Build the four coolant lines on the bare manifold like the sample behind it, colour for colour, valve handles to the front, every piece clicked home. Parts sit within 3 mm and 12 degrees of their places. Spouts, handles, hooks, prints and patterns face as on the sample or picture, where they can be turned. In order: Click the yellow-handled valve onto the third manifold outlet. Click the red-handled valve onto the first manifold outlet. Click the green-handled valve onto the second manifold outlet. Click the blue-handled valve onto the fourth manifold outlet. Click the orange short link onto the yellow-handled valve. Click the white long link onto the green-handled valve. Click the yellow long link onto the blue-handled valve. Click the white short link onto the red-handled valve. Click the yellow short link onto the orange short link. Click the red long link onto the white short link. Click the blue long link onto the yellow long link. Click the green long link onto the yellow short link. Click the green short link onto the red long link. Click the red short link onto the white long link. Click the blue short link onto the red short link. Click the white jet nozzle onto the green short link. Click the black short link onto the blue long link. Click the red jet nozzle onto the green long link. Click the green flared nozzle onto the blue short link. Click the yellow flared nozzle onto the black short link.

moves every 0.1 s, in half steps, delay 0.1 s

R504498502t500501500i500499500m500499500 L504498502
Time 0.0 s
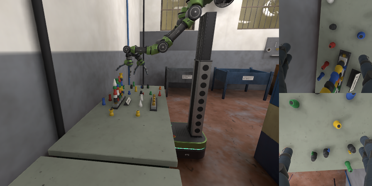C517 R502560643500600500401500510126t500425646i512574647m488574647e562481677 L457554612452588505587548491126t500575645i512426647m488426647e555492602

R504504509501502503500t500509500i500491500m500491500 L509494496501498503500
R504512522500506504500t500512500i500488500m500488500 L520490483501498507500
R508528549502514510500t500511500i500489500m500489500 L539482464500494513500
R511544575503524515500t500510499i500490499m500490499 L561474443501490521500
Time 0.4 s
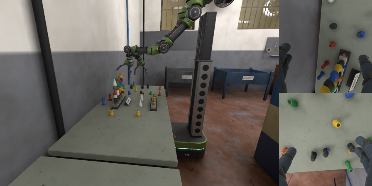C517 R502562645499600500401499512111t500435646i512563647m488563647e563482678 L459554610451587505586550492126t500575645i512426647m488426647e557493602

R518554601503530520500t500511500i500489500m500489500 L581466420502484523500
R525558623504534522500t500511500i500489500m500489500 L597464399502480523500
R534552636506536523500t500512500i500488500m500488500 L605470383501476521500
R539544644507536522500t500511500i500489500m500489500 L609478376498474517500
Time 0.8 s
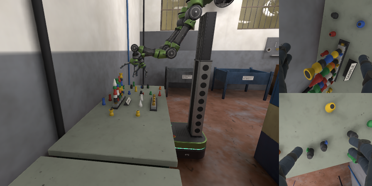C517 R504572664487599504406486530083t500449646i512549647m488549647e578499691 L473548594439579500579561501126t500575645i512426647m488426647e579508596

R544532646509534518500t500511500i500489500m500489500 L612488373498472513500
R549524646508530515500t500511500i500488500m500488500 L612494373497470510500
R553516646509528514500t500512500i500488500m500488500 L612498373498468508500
R556510645507526513500t500512500i500489500m500489500 L613500376497466505500
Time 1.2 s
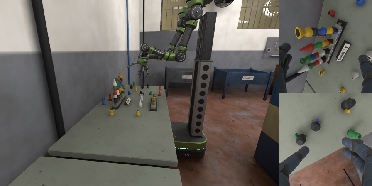C517 R510576685480597510413477545059t500461646i512537647m488537647e590507699 L489547576435575490574566512126t500575645i512426647m488426647e593513593

R558506645508526511500t500508499i500494499m500494499 L615498377497464505500
R558502645508526511500t500503500i500497500m500497500 L615498377498462504500
R558498645509524509500t500508498i500494499m500494499 L615498377497460505500
R559494643509522509500t500515496i500489498m500489498 L612498378495460504500
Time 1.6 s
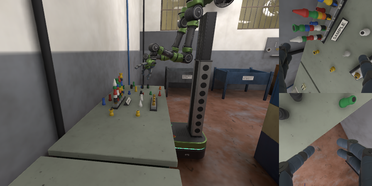C517 R519577709475595517423470556042t500470645i512530647m488530647e604513706 L508546555436573477568568526126t500575645i512426647m488426647e608516593

R559490643509522509500t500504499i500497499m500497499 L604500385495460504500
R562488642509522509500t500494502i500503501m500503501 L592502394495464504500
R562486642510520507500 L572504416495470504500
R562486642510520507500t500494501 L551504436496478503500
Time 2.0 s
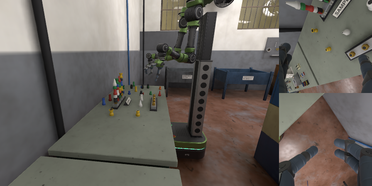C517 R528576733473593524432464564034t500474645i512526646m488526646e614515709 L525547536440571462560571538126t500575645i512426647m488426647e617516595

R560484641510520507500t500498500 L529504461497486501500
R560482641510520507500 L515502480
R563480640511518505500
R563478640511518505500
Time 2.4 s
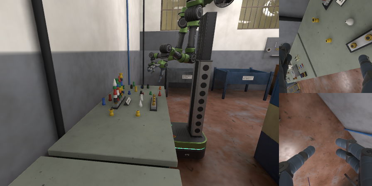C517 R538573757472591531441458569040t500471645i512528647m488528647e619516711 L529547529443570457556571542126t500575645i512426647m488426647e619516596

R563478640511516505500 L503498499
R562476642512516508500
R562476642512516508500
R561476639512518506500
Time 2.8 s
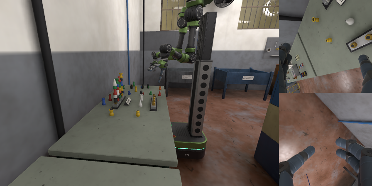C517 R548569780472588539449452571040t500471645i512528647m488528647e620516714 L530547529443570457556572542126t500575645i512426647m488426647e619516596

R560476632512516506500
R556476623512514506500
R546480600511512505500
R534486574510510503500
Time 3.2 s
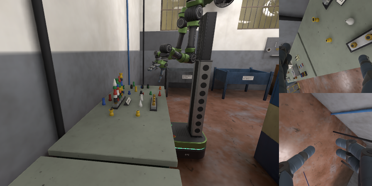C517 R557566802472584547457445572040t500471645i512528647m488528647e618515720 L530547529443570457556572542126t500575645i512426647m488426647e619516596

R522490545
hold
hold
hold
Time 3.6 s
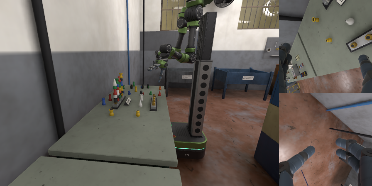C517 R560564810473582550460443572040t500471645i512528647m488528647e617514724 L530547529443570457556572542126t500575645i512426647m488426647e619516596

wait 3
R503498499 L504498500
hold
hold
L504500497
hold
hold
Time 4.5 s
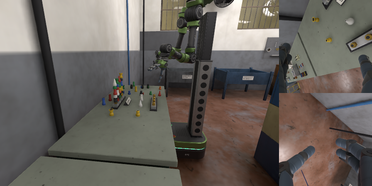C517 R561564810473582551460443572040t500471645i512528647m488528647e617514724 L530547529443570457556572542126t500575645i512426647m488426647e619516596

hold
B500504500
B500515500
B501530500
B501544500
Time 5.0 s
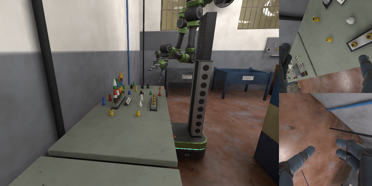C517 R560565809473582550460443572040t500471645i512528647m488528647e617514721 L530547528443570456556572542126t500575645i512426647m488426647e619516594

B501553501
B501558501
B501557501
B501551500
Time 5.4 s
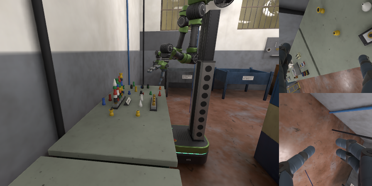C517 R557564786473582551460443571040t500471645i512528647m488528647e615514700 L527548505443570457556571542126t500575645i512426647m488426647e616516573

B501541500
B501528500
R503506511 B500513501
B503506504
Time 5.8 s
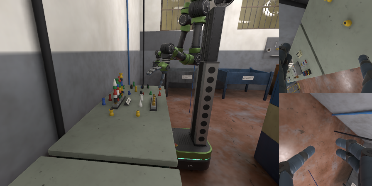C517 R555563768473582551460442571040t500471645i512528647m488528647e612514682 L525548487443570457556571542126t500575645i512426647m488426647e614516555

B508511510
B515522517
B522533525
B528543532
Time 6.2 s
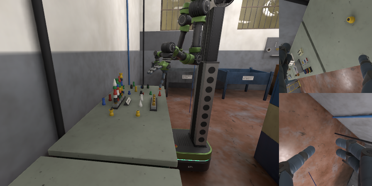C517 R548565764471582549459443571040t500471645i512528647m488528647e607514677 L526546482444569454554572543126t500575645i512426647m488426647e612516550

B532550537
B534554540
L501498503 B535556542
B535555542
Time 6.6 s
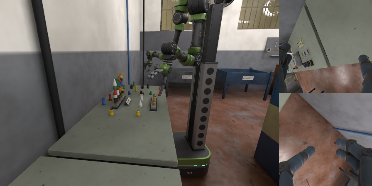C517 R517564731466582547451443565040t500471645i512528647m488528647e585514654 L524548449450570450550571549126t500575645i512426647m488426647e603516528

B533552541
B531548538
B527543533
B523535526
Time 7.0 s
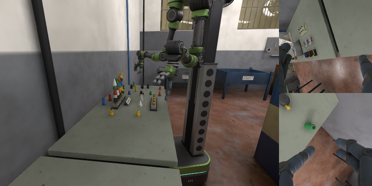C517 R487564695461582542444443559040t500471645i512528647m488528647e564514626 L528547416456570444544571555126t500575645i512426647m488426647e597516503

B516525519
B510514512
hold
hold
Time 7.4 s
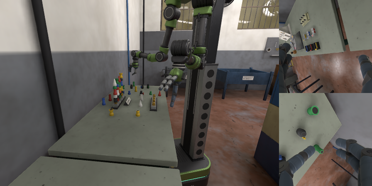C517 R473564674459582540440442555040t500471645i512528647m488528647e555514610 L531548397459570442540571558126t500575645i512426647m488426647e595516490

hold
hold
hold
hold
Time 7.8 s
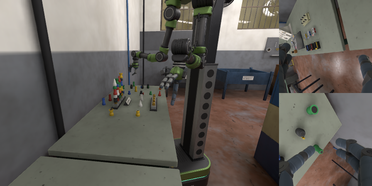C517 R474564676458582539440443556040t500471645i512528647m488528647e555514611 L532546400459570441540572557126t500575645i512426647m488426647e595516490

hold
hold
hold
hold
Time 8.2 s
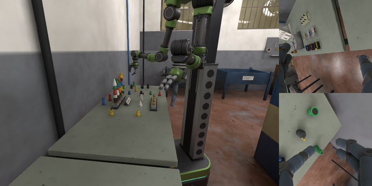C517 R473564675459582540440443556040t500471645i512528647m488528647e554514610 L531547398459570441540571557126t500575645i512426647m488426647e595516490

hold
hold
hold
R503502499 L503504499
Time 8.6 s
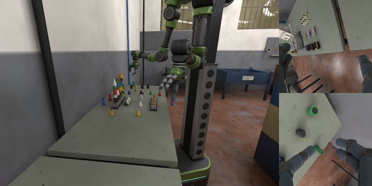C517 R474564675458582540440443556040t500471645i512528647m488528647e555514611 L532547399459570441540572557126t500575645i512426647m488426647e595516490

R503512499e500514500 L503514499e500514500
R504528500e500528500 L504528502e500528500
R502536501e500540500 L502536501e498540499
R502532501e500536500 L502532501e498536499
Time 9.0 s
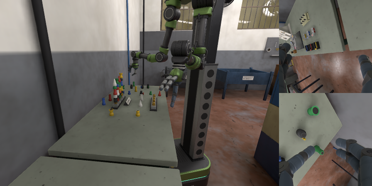C517 R474566675459582540440443556040t500471645i512528647m488528647e555516611 L532549399459570441540572557126t500575645i512426647m488426647e595518490

hold
hold
hold
R503500499
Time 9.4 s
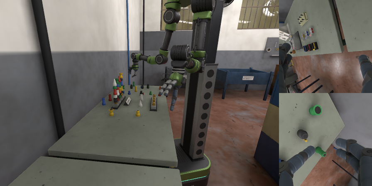C517 R473570675458582540440443556040t500471645i512528647m488528647e555520611 L532553399459570441540572557126t500575645i512426647m488426647e595523490

hold
L503500499
hold
R502504501496500495500
R502514501489500490500
R500540504480500478500
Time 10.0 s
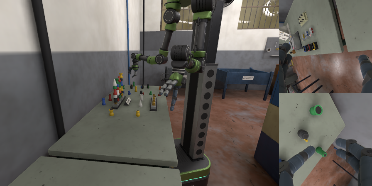C517 R474571675459583539439444556040t500471645i512528647m488528647e554520611 L532553399459570441540572557126t500575645i512426647m488426647e595523490

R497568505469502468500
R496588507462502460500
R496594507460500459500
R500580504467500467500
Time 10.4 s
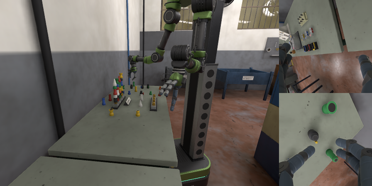C517 R473582676475594524432466564040t500471645i512528647m488528647e545516619 L532553399459570441540572557126t500575645i512426647m488426647e595523490

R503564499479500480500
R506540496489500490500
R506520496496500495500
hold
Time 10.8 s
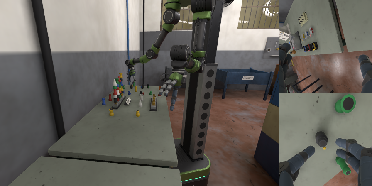C517 R473593676487598512428482568040t500471645i512528647m488528647e533508629 L532553399459570441540572557126t500575645i512426647m488426647e595523490

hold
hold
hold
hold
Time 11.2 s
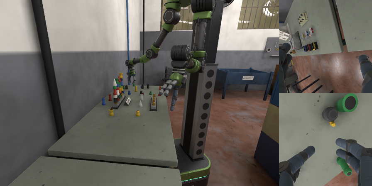C517 R474593676488599512428483568040t500471645i512528647m488528647e532507630 L532553399459570441540572557126t500575645i512426647m488426647e595523490

R499494497500508500500
R496488495500516500500
R489482495500532500500
R484478492500546500500
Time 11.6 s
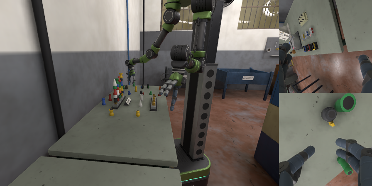C517 R473593675488599513432483571040t500471645i512528647m488528647e532507630 L532553399459570441540572557126t500575645i512426647m488426647e595523490

R480478490500560500500
R479478489500570500500
R479482489500574500500
R479486489499576502500
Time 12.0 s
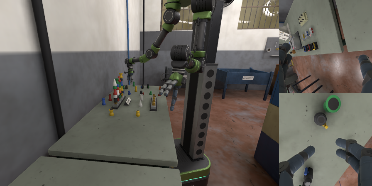C517 R469589674494598516464483592040t500471645i512528647m488528647e531507629 L532553399459570441540572557126t500575645i512426647m488426647e595523490

R480492487499576502500
R481494488500578500500
R480498490500578500500
R480500490500576500500
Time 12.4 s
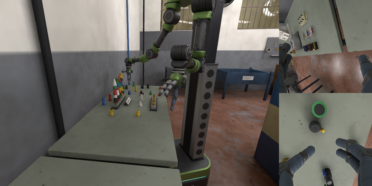C517 R466588673501598517502483598040t500471645i512528647m488528647e532508629 L532553399459570441540572557126t500575645i512426647m488426647e595523490

R480502490502576501500
R480502490502576501500
R479502489502576501500
R478500491499574502500
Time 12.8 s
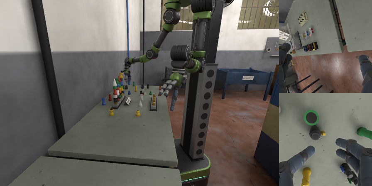C517 R463589671508598516543482588040t500471645i512528647m488528647e532509627 L532553399459570441540572557126t500575645i512426647m488426647e595523490

R480504490499564502500
R484512492499554502500
R488520492500536500500
R494526495502522501500
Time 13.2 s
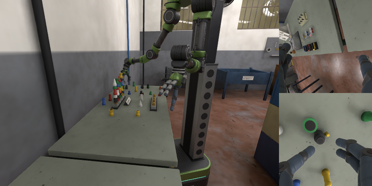C517 R459590670513598512572483568040t500471645i512528647m488528647e532509626 L532553399459570441540572557126t500575645i512426647m488426647e595523490

R498520499502510501500
hold
hold
R503498499
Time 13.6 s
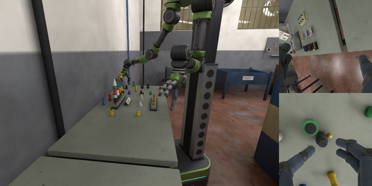C517 R458593669514598511576482562040t500471645i512528647m488528647e531509626 L532553399459570441540572557126t500575645i512426647m488426647e595523490

hold
hold
R497516496t500505500i500495500m500495500
R496532495500502500500
R496542495t500505500i500495500m500495500
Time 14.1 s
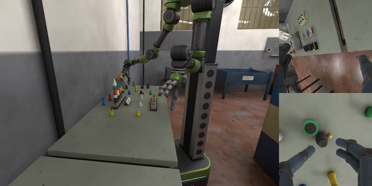C517 R458594669514598511576482563038t500472645i512527647m488527647e531509626 L532553399459570441540572557126t500575645i512426647m488426647e595523490

R497538496t500505500i500495500m500495500
R501526498t500505500i500495500m500495500
Rt500505500i500494500m500495500
Rt500505500i500494500m500494500
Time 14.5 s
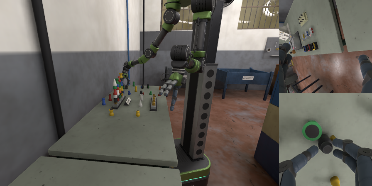C517 R457600669514598511577482562025t500478645i512521647m488521647e528506628 L532553399459570441540572557126t500575645i512426647m488426647e595523490

Rt500505500i500494500m500494500
Rt500505500i500494500m500494500
Rt500504499i500496499m500496499
Rt500513494i500490495m500490495
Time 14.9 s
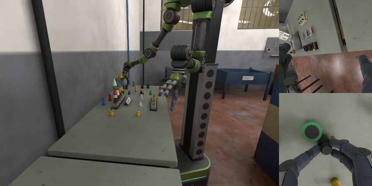C517 R458601669514598511577482562016t500482646i512515648m488516648e527506629 L532553399459570441540572557126t500575645i512426647m488426647e595523490

Rt500522489i500483492m500483492
Rt500524487i500481491m500481491
Rt500523488i500480491
Rm500480492
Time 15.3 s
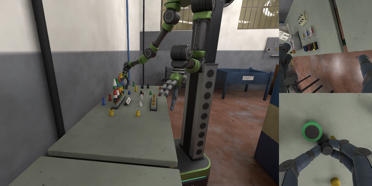C517 R458601669514598511577482562013t500485644i512515646m488515646e527506629 L532553399459570441540572557126t500575645i512426647m488426647e595523490

Rt500522489
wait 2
R501482498
R502464496500496500500
R507438486501486498500
R514420473502472496500
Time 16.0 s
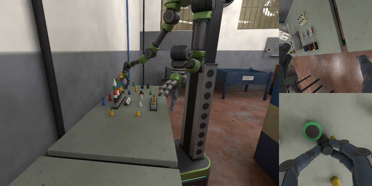C517 R457599669514598511576482562013t500485644i512515646m488515646e528507628 L532553399459570441540572557126t500575645i512426647m488426647e595523490

R522416457505454496500
R528424445508438493500
R533442436511428492500
R535458432511422492500
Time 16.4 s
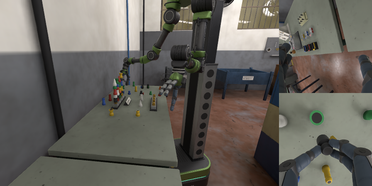C517 R460587663513598517561479577013t500485644i512515646m488515646e535512621 L532553399459570441540572557126t500575645i512426647m488426647e595523490

R536470431512420495500
R536478431512420495500
R536484431511420497500
R536488433511422497500
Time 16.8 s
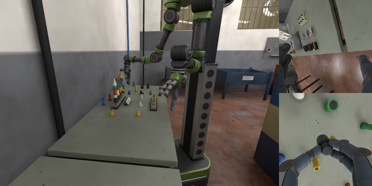C517 R465581652506596528521471594013t500485644i512515646m488515646e542517613 L532553399460570441540572557126t500575645i512426647m488426647e595523490

R536494433512422499500
R536496433511420501500
R538500434510420503500
R538500434508420502500
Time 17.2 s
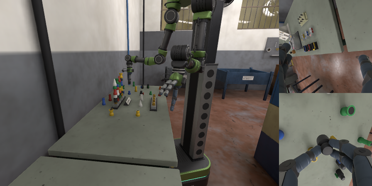C517 R471579641492594534478465591013t500485644i512515646m488515646e551520606 L532553399459570441540572557126t500575645i512426647m488426647e595523490

R539502437507420504500
R537502436505420503500
R538504439504420505500
R538504439503420504500
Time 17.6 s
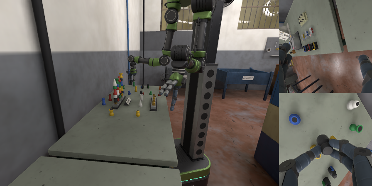C517 R476579631475592531441460570013t500485644i512515646m488515646e562522600 L532553399459570441540572557126t500575645i512426647m488426647e595523490

R538502439501420503500
R538502439502420501500
R537500440500420500500
R537500440500420500500
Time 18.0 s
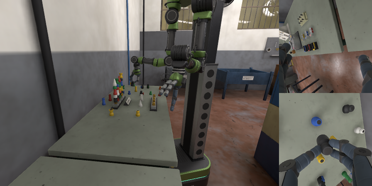C517 R482580620462591517417458537013t500485644i512515646m488515646e573523597 L532553399459570441540572557126t500575645i512426647m488426647e595523490

R537500440498420499500
R537500440499418497500
R536498442499418497500
R537498440500418496500
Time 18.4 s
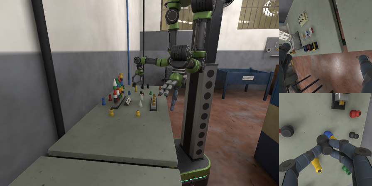C517 R488580610459591499409459496013t500485644i512515646m488515646e580522596 L532553399459570441540572557126t500575645i512426647m488426647e595523490

R536498442500420496500
R539498441503420495500
R539498441503420495500
R539496441505420496500
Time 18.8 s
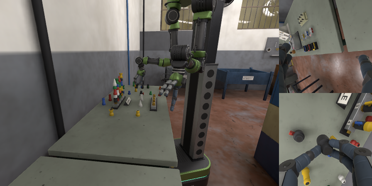C517 R494580599466592481419461455013t500485644i512515646m488515646e585522597 L532553399459570441540572557126t500575645i512426647m488426647e595523490

R539498441505420496500
R542496440505420496500
R542496440506420496500
R544498441506420496500
